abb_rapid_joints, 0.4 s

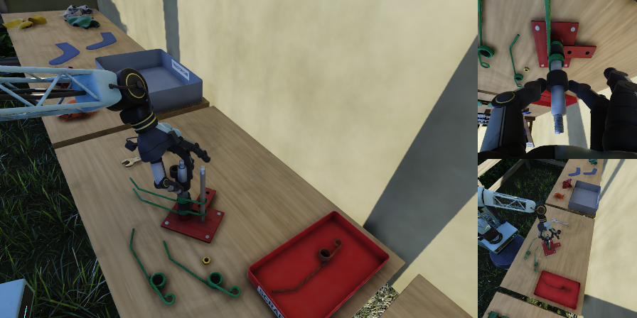R joints -1 10 41 103 -36 65 4, 617 270 164, 40 -23 -88, 61 79 7, 35, tips 0 -31 175, 30 94 176, 0 27 178, -30 95 177. Torso joints 200. Base. Camera 534 -294 716, 30 71 -64, 94 -33 9
MoveAbsJ [-0.5,9.7,41.0,102.8,-36.4,64.6,3.6], vmax, fine, tool0;
g_MoveTo 34.8;
Set_thumb [0.0,-31.0,175.4];
Set_index [30.3,94.0,176.5];
Set_middle [0.0,27.1,177.8];
Set_ring [-30.3,94.5,176.5];
Set_torso [199.8];
Set_base [0.0,0.0,0.0];

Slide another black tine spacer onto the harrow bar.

MoveAbsJ [1.1,11.2,43.0,105.7,-38.4,61.6,6.7], vmax, fine, tool0;
g_MoveTo 19.6;
Set_thumb [0.0,-22.1,173.5];
Set_index [30.3,94.4,176.8];
Set_middle [0.0,14.0,173.8];
Set_ring [-30.3,93.5,176.6];
